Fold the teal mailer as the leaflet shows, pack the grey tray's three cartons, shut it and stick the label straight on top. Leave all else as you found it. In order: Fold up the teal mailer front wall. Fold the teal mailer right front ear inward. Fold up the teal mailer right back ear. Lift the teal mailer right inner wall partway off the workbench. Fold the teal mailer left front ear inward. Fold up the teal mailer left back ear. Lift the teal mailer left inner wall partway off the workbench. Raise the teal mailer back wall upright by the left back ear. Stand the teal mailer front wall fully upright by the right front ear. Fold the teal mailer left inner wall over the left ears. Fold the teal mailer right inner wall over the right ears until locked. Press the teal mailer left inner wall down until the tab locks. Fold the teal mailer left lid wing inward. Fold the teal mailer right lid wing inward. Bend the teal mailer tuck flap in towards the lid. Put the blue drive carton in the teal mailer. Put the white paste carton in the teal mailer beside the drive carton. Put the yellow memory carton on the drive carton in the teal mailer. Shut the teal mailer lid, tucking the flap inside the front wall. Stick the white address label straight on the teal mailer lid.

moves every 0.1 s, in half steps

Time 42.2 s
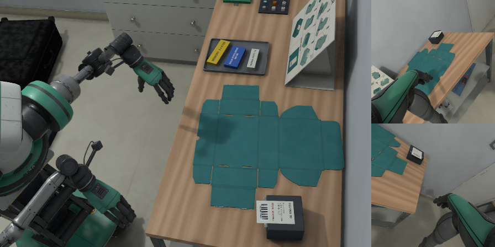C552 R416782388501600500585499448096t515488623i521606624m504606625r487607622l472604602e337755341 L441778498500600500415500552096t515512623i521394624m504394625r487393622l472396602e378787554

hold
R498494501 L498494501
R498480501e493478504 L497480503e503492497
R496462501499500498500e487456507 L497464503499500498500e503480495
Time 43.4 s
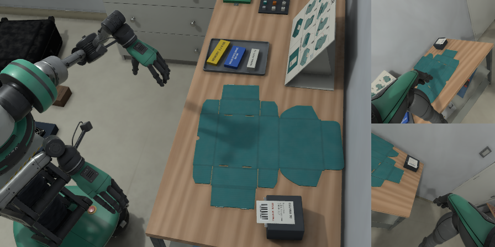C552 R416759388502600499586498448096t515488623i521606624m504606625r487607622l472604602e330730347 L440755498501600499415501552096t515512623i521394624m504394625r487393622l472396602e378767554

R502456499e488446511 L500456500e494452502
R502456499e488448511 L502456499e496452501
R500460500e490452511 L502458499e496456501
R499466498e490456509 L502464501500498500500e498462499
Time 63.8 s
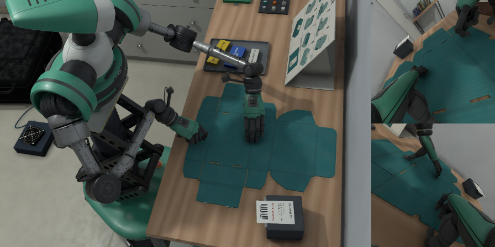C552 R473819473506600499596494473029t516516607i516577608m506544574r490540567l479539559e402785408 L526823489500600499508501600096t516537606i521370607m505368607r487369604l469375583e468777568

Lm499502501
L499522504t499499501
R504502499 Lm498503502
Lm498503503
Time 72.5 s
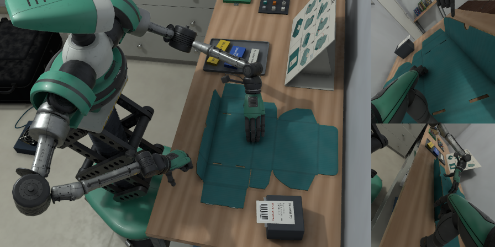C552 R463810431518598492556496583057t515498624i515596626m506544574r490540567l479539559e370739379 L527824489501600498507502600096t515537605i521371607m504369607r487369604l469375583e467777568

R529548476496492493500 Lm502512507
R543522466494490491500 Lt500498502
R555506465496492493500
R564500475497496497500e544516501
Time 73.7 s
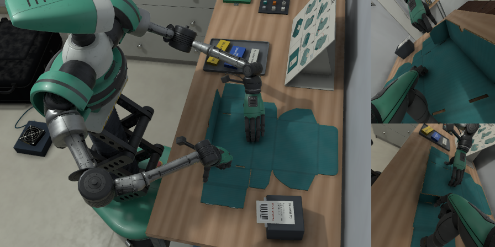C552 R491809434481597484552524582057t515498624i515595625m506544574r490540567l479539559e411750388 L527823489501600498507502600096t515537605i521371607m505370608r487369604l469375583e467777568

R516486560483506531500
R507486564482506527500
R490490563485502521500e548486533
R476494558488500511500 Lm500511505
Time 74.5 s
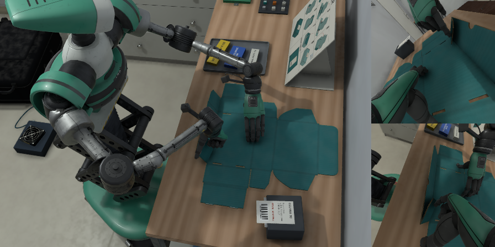C552 R484806452463589473548544576057t515498624i515597625m506544574r490540567l479539559e425747397 L526823489501600498508502600096t515537605i521371607m504370608r487369604l469375583e467777568

R502502501 Lm500510505
Ri501499500
R507502496
R529502476502500499500 Lm500510506
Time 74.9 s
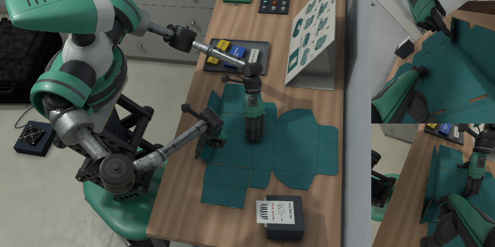C552 R484806452463589473548544576057t515498624i515596625m506544574r490540567l479539559e425748397 L526823489501600498508502600096t515537605i521371607m504370608r487369604l469375583e467777568

R549502452505500497500
R544506433512498489500
R524512425517496479500t500504500i499496500 Lt501497502
R502516427519496470500t500507498i499490494 L497524505
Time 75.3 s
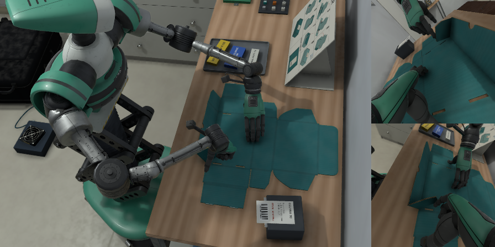C552 R492808438473594481551531580053t515500624i515593625m506544574r490540567l479539559e421749394 L527823489501600498508502600096t515537605i521371607m504370608r487369604l469375583e467777568

R488518437516496465500t500511492i499487487e416502450
R478516448511494464500t501513484i501487483 Lt501497503
R474512455509494464500t501510485i500497492
R485508460508498467500t500504492i501497495 Lm500509505
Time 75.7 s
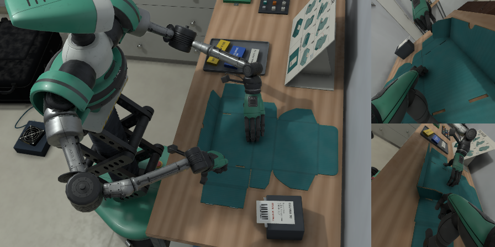C552 R488810428499599488553511584032t516515609i515580610m506544574r490540567l479539559e403749384 L526823489501600497508502600096t515537605i521371607m504370608r487369604l469375583e467777568

R508504467509500471500t499501499i500499499r500500499
R552504478510504485500t499506500i501492497m500500498r500500498l500501499
R594506488510508497500t500502499i500499500m500499500r500500499l500501500
R616508494511510503500t501508497i501494498m500500498r500500498l500500499
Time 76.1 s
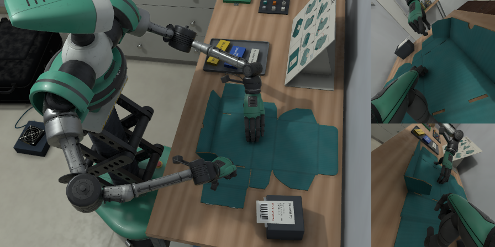C552 R500811424508600494557500582026t515518608i516575608m506543574r490540565l479539559e403751385 L526823489501600498508502600096t515537605i521371607m504370608r487369604l469375583e467777568

R620508493512512505500t501498499i500503500m500500501r500500501l500500501 Lm501509505
R620506491510512506500e604510566
R614510493509510504500t500496500e605502578
R598532495507508502500
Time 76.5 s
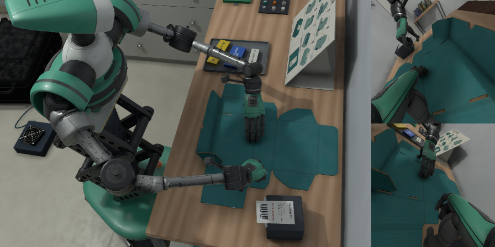C552 R523813422504600502563496578028t516517607i516577608m506544574r490540566l479539559e424754398 L527823489501600498508502600096t515537605i521371607m504370608r487369604l469375583e467777568

R571554496504508501500
R539546498502504501500 Lt500497503
hold
R504504501
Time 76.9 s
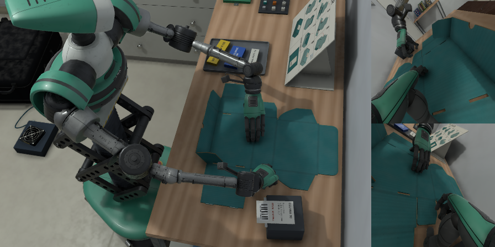C552 R530820422503600504565494576028t516517607i516577608m506544574r490540566l479539559e435756411 L527823489501600498508502600096t515537605i521371607m504370608r487369604l469375583e467777568

Lm499508505
hold
R502510499
R502520501
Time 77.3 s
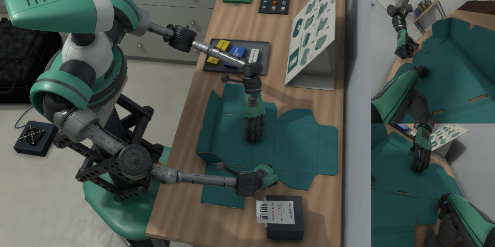C552 R529821422503600504565495576028t516517607i516577608m506544574r490540566l479539559e435756411 L526823489501600498508502600096t515537605i521371607m504370608r487369604l469375583e467777568

R501526502 L497522505
R501524504
R503516505
R504510514
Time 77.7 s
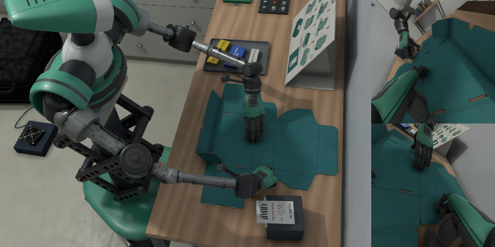C552 R529824422504600504565495576028t516517607i516576607m506544574r490540566l479539559e436758413 L526823489501600498508502600096t514537606i521371607m503369608r487369604l469375583e467777568

R505510519 Lm501509504
R505510519502500499500i499501500
R504508514506500492500
R501506510514500484500
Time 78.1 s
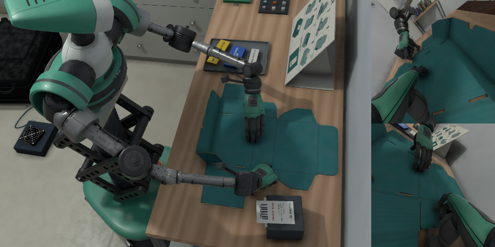C552 R530823424508600506565490576030t515515607i516577607m506544574r490540566l479539559e434758412 L526823489501600498508502600096t514537606i521371607m503370608r487369604l469375583e467777568

R500504508519500478500
R502504508519500476500t502501499
R502504508519502476500 Lt502497502
R503502510521502476500t503502499
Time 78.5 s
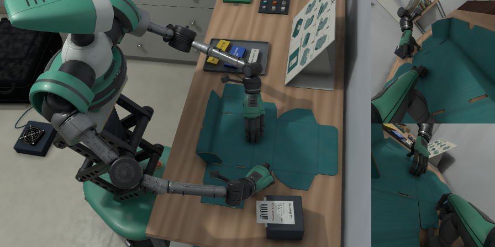C552 R530822424524596517562471573030t515515607i516577607m506544574r490540566l479539559e427764407 L526823489501600498508502600096t514537605i521371607m503370608r487369604l469375583e467777568

R503500510522502474500
R501496510521504472500 Lt502497503m502508505
R501494510521504470500t503503499
R501492510523504469500e468536502
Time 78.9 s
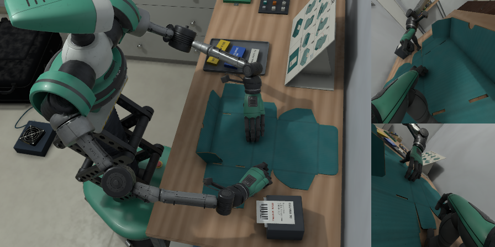C552 R530819424542586528556451567030t515515607i516577607m506544574r490540566l479539559e420770405 L526823489501600498507502600096t515537605i521371607m504370608r487369604l469375583e467777568

R501490510525506469500t504504498
R501488510527508468500 Lm502507505
R501486510526508466500
R503484512523508469500 Lm501507505
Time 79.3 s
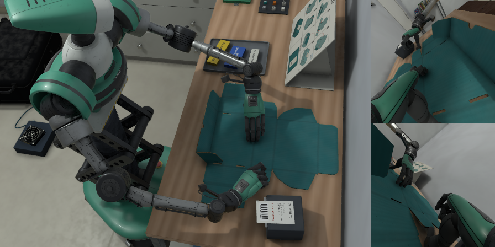C552 R530816424559572537548432556028t515518606i516577607m506544574r490540566l479539559e414777406 L527823489501600498507502600096t516537605i521371607m504370608r487369604l469375583e467777568

R506472521515504479500
R511460532504502493500t504500500
R514458546495500505500 Lt500497503m501506504
R516466554490500511500t504498500
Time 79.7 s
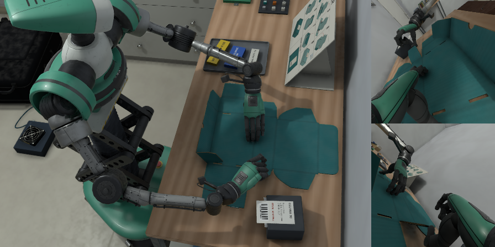C552 R531806428564568537545428553026t516520605i516577607m506544574r490540566l479539559e411779406 L526823489501600498507502600096t515537605i521371607m504370608r487369604l469375583e467777568

R516476560487498514500t503497501e506472476
R516486562485498514500e513468478
R516498562485500514500t503495501e519468487
R516508562485500512500t503494502e526470495
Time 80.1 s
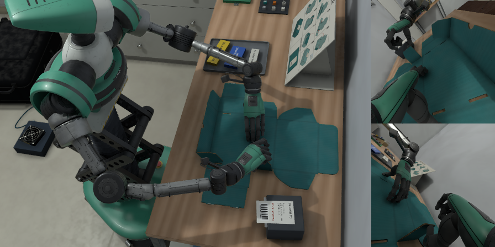C552 R534803440557577529551439561028t518517606i516577607m506544574r490540566l479539559e413772401 L527823489501600498507502600096t515537605i521371607m504370608r487369604l469375583e467777568

R518512559487500512500t502495501
R515514556487500512500t500497500 Lt500497503
R513522550487500512500
R512530544487500512500t499499500
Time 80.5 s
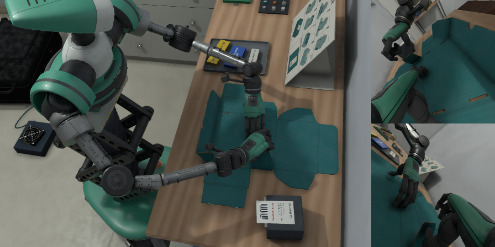C552 R536807450550584522556450566031t519514607i516577607m506544574r490540566l479539559e420767402 L527823489501600498507502600096t516537606i521371607m504370608r487369604l469375583e467777568

R512536536487500512500t498500499
R511538532488500509500t498501499
R509536525490500509500 Lm501506503
R507532519491500506500t499501499 Lt499496502
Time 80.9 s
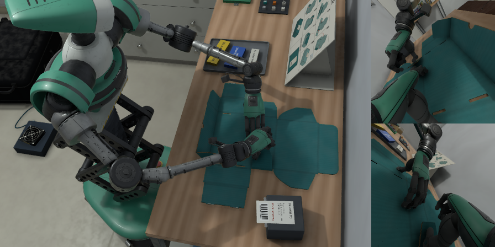C552 R538814456544589515559459570030t517516607i516577607m506544574r490540566l479539559e426764406 L527823489501600498507502600096t516537606i521371607m504370608r487369604l469375583e467777568

R504520509
R503510503497502503500 Lt499496503
Rt499500500
R502502499500500500500 Lm501506504
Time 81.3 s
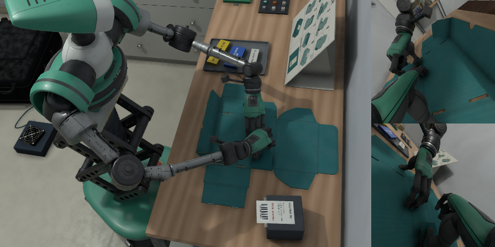C552 R538816457543590512560462570029t516517607i516577607m506544574r490540566l479539559e427763407 L527823489501600498507502600096t515537605i521371607m504370608r487369604l469375583e467777568

R502502499
hold
R501498496502500499500
R497476482509500494500t501500500 Lt499497503
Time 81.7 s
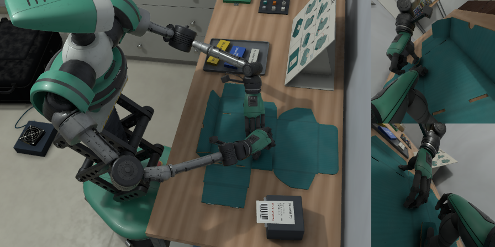C552 R538815457544589513559460570029t515516607i516577607m506544574r490540566l479539559e427764407 L527823489501600498507502600096t515537605i521371607m504370608r487369604l469375583e467777568

R492454463515500488500 Lm501506505
R490446445519500485500e457516470
R487454435521500484500e455524477
R487470427523500484500e454536489
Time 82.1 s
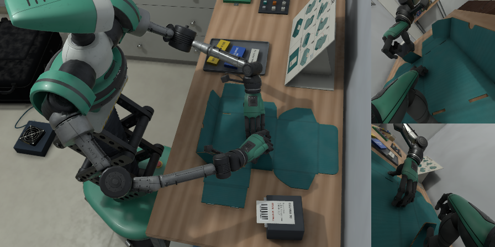C552 R535804446553581525554445564029t516516607i516577607m506544574r490540566l479539559e419767401 L527823489501600498507502600096t515537605i521371607m504370608r487369604l469375583e467777568

R484488422521498484500e458540499
R477498421513486493500e477520498
R470502425503474505500e500492494
R461502430496470516500e511472487
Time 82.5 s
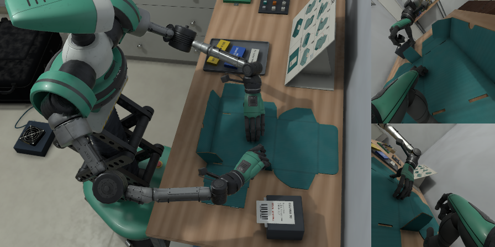C552 R529803431551578537545439565029t516516607i516577607m506544574r490540566l479539559e413771400 L527823489501600498507502600096t515537605i521371607m504370608r487369604l469375583e467777568

R452506434489470521500e509464481
R433512441484476525500e487462468
R418516447479482528500e468464457 Lm500505503
R410516449477484531500
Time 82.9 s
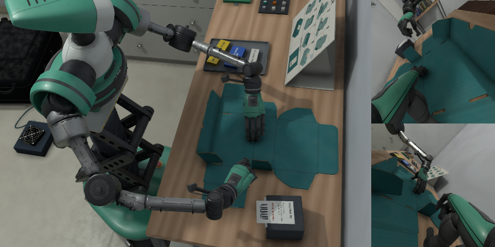C552 R513805419531589533543456579029t516516607i516577607m506544574r490540566l479539559e411764394 L527823489501600498507502600096t515537605i521371607m504370608r487369604l469375583e467777568

R411522451475486531500
R427532457475488529500
R446544467472492528500
R471558477468496527500
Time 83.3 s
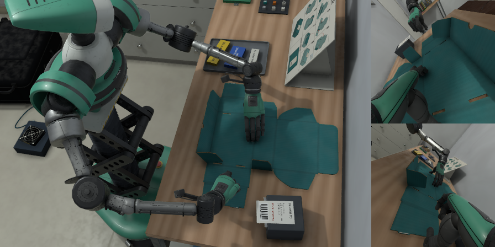C552 R498813410511598517544480588029t516516607i516577607m506544574r490540566l479539559e404759388 L526823489501600498507502600096t515537605i521371607m504370608r487369604l469375583e467777568

R490564484469498523500
R500546492479498514500 Lt500497503
hold
hold
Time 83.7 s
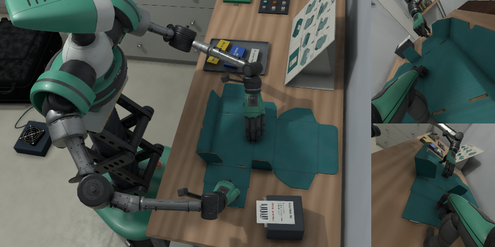C552 R497820408502600505544495590029t516516607i516577607m506544574r490540566l479539559e407759390 L527823489501600498507502600096t515537605i521371607m504370608r487369604l469375583e467777568

hold
R504510499
R506520500
R504528501 Lm501505504
R504526501500498500500 Lt499496503
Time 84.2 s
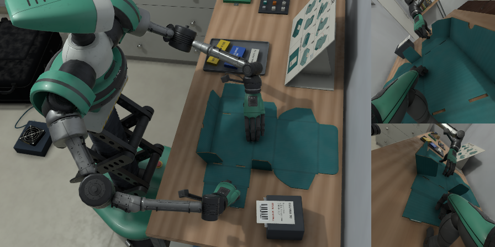C552 R497823408502600505544495590029t516516607i516577607m506544574r490540566l479539559e408760391 L527823489501600498507502600096t515537606i521371607m504370608r487369604l469375583e467777568

R506516507
R505512513
R507512519t499500500
R505510519502500499500i500500501e502498499
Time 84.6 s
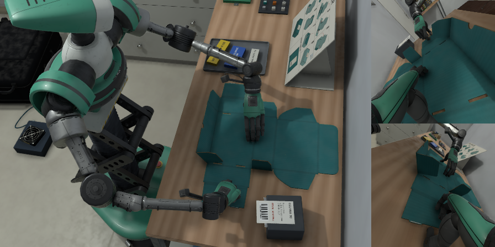C552 R498824410503600504544495590029t516517607i516577607m506544574r490540566l479539559e409760391 L526823489501600498507502600096t514537605i521371607m504370608r487369604l469375583e467777568

R504508514511500495500 Lt500496503
R501504504520500491500
R501504502526500487500 Lt501496503
R502502501526500487500t501501500
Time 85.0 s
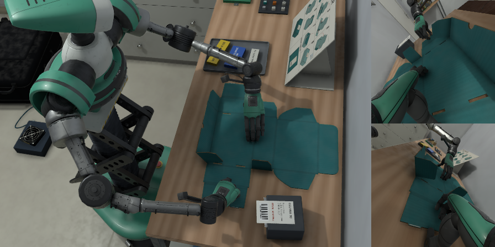C552 R498823411509599514543483589029t515516607i516577608m506544574r490540566l479539559e407761391 L526823489501600498507502600096t514537605i521371607m504370608r487369604l469375583e467777568

R502502501526500487500
R503502503527500487500t501501500
R502498501529502484500t501501500
R501494502530502482500 Lt501497503
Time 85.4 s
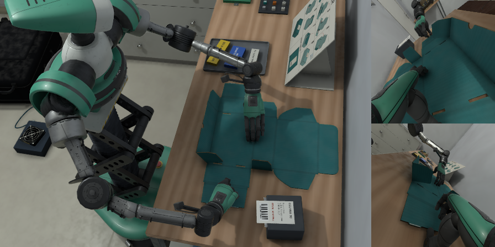C552 R498821411517594529541467585030t516516607i516577608m506544574r490540566l479539559e405765392 L526823489501600498507502600096t515537605i521371607m504370608r487369604l469375583e467777568

R501492502532502481500t501502499
R502490501534502481500
R501488502534502481500
R501486502534502481500
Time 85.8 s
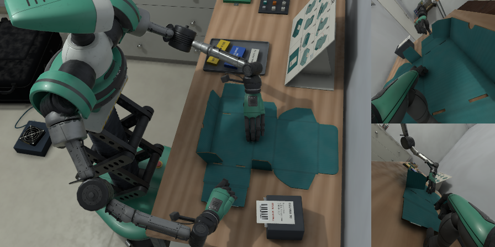C552 R498818410531582549536442573029t516516607i516577608m506544574r490540566l479539559e403769394 L527823489501600498507502600096t515537605i521371607m504370608r487369604l469375583e467777568

R501484502534502481500t501502499
R503480503534502481500
R505472513533502483500e507528525
R506464523527500487500e500530523 Lt500496503
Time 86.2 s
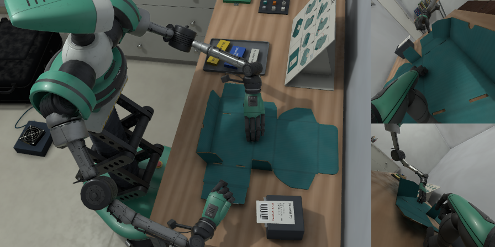C552 R498813410541566563529425560028t516517606i516577608m506544574r490540566l479539559e405774398 L527823489501600498507502600096t515537605i521371607m504370608r487369604l469375583e467777568

R509460533519500493500e490526515
R510464537e484520508
R508476523504500499500e488512503
R504492499t501498501
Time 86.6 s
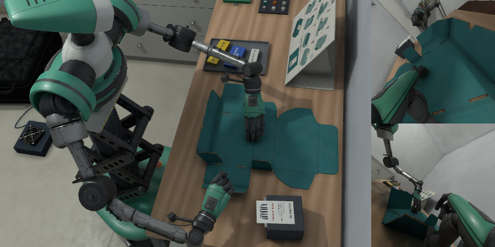C552 R499805415544558569525419552027t516519606i516577608m506544574r490540566l479539559e402777399 L527823489501600498507502600096t515537605i521371607m504370608r487369604l469375583e467777568

R499520471496500501500
R497544464491500504500t500498501
R502542493493500504500
R508524531 Lt500497503
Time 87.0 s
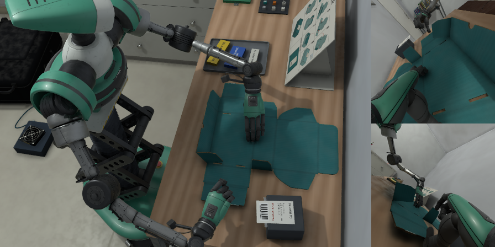C552 R498811411542561567527421555029t517516607i516577608m506544574r490540566l479539559e405777400 L527823489501600498507502600096t515537605i521371607m504370608r487369604l469375583e467777568

R511498551502500499500
R511478551504500499500
R512466546506500498500
R511460543506500498500
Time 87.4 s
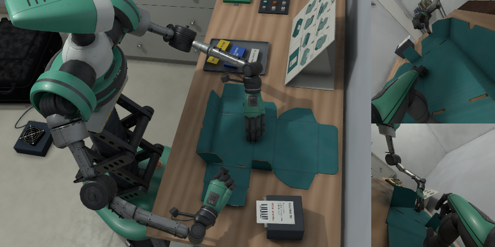C552 R500807421543560568526420554029t516516607i516577608m506544574r490540566l479539559e402780401 L527823489501600498507502600096t515537605i521371607m504370608r487369604l469375583e467777568

R512454544502500499500e481498491
R513450550498500501500e482494486
R514452560493500504500e486492487
R516458568489500505500e493490489
